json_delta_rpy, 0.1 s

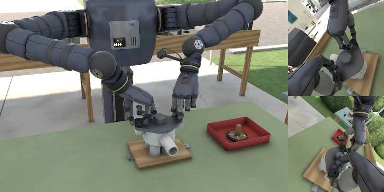R 511 -50 134, 0 -1 -100, -3 100 -1, 21, tips 15 29 124, 24 65 125, 7 65 125, -9 40 59, -21 40 54. L 506 86 133, -1 1 -100, -82 57 1, 21, tips 15 -29 124, 23 -64 125, 5 -65 125, -10 -40 60, -21 -40 54. Base. Camera 1221 -242 558, -87 26 -42, 28 96 0

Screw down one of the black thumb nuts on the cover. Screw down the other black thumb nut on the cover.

{"right": {"position": {"x": -0.2, "y": -0.3, "z": -0.4}, "rotation": {"roll": -0.1, "pitch": 0.1, "yaw": -6.7}, "grip": 0.06, "thumb": {"thumb_x": -0.3, "thumb_y": -4.0, "thumb_z": 2.1}, "index": {"index_x": 0.2, "index_y": 2.4, "index_z": 1.0}, "middle": {"middle_x": -0.1, "middle_y": 2.0, "middle_z": 1.2}, "little": {"little_x": -0.2, "little_y": 0.5, "little_z": -0.9}}, "left": {"rotation": {"roll": 0.2, "pitch": 0.0, "yaw": -6.7}, "grip": 0.06}}
